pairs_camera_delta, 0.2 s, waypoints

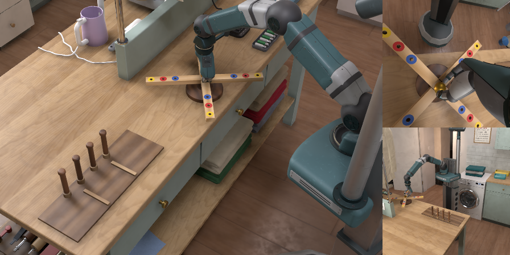R 53 -200 1980, -10 14 99, 12 99 -13, 14, tips 15 26 125, 15 67 126, 6 43 74. Camera 1358, 1 -71 -71

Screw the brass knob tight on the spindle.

position x=+4 y=+1 z=+2 rotation rx=+0.1 ry=-14.5 rz=-15.2 grip=-9 thumb thumb_x=+0 thumb_y=+6 thumb_z=+0 index index_x=+0 index_y=-7 index_z=+0 middle middle_x=+0 middle_y=+0 middle_z=+0
